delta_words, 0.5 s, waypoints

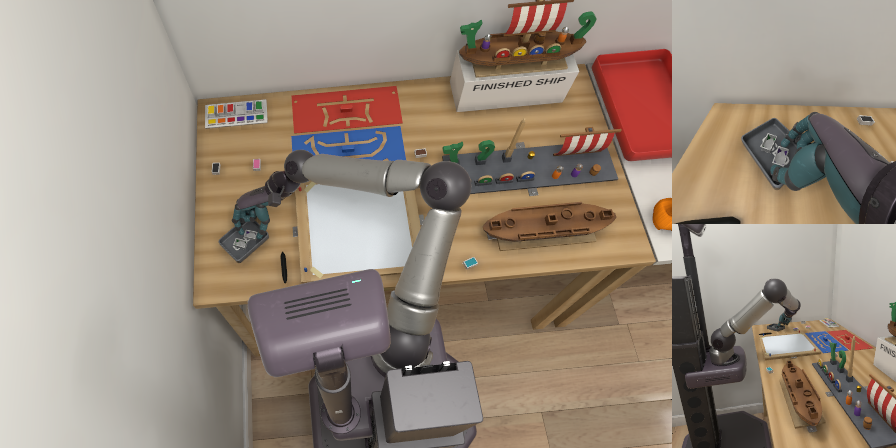R -254 1259 569, -13 86 -50, -97 0 25, 19, tips 15 24 124, 15 71 125, 6 45 62, -10 42 56, -22 42 51. Base. Camera 1283, -3 91 42, 100 3 0

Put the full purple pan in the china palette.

R right 8 up 29 away 20 tipnear 3 cw 11 tipleft 1 open 4t500497500i500502500m500499510r500498506l501498505
